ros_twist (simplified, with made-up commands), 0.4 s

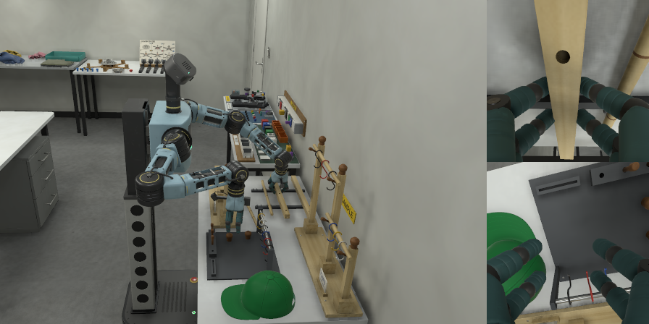R 293 -407 197, 0 0 -100, 21 98 0, 47, tips 19 -32 131, 19 31 131, -19 31 131, -19 -31 131. L 569 178 31, 0 35 -94, -100 0 0, 17, tips 19 14 130, 19 -19 131, -19 -19 131, -19 14 130. Base. Camera 158 -1715 1060, 11 90 -42, 99 -10 5

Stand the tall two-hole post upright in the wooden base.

right_twist: {linear: {x: 0.000, y: 0.000, z: 0.000}, angular: {x: 0.00, y: 0.00, z: 0.00}}
right_gripper: {position: 0.047}
right_thumb: {thumb_x: 0.000, thumb_y: 0.000, thumb_z: 0.000}
right_index: {index_x: 0.000, index_y: 0.000, index_z: 0.000}
right_middle: {middle_x: 0.000, middle_y: 0.000, middle_z: 0.000}
right_ring: {ring_x: 0.000, ring_y: 0.000, ring_z: 0.000}
left_twist: {linear: {x: 0.015, y: -0.019, z: 0.132}, angular: {x: -0.30, y: -0.22, z: 0.13}}
left_gripper: {position: 0.002}
left_thumb: {thumb_x: 0.000, thumb_y: 0.000, thumb_z: 0.000}
left_index: {index_x: 0.000, index_y: 0.000, index_z: 0.000}
left_middle: {middle_x: 0.000, middle_y: 0.000, middle_z: 0.000}
left_ring: {ring_x: 0.000, ring_y: 0.000, ring_z: 0.000}
cmd_vel: {linear: {x: 0.000, y: 0.000}, angular: {z: 0.000}}
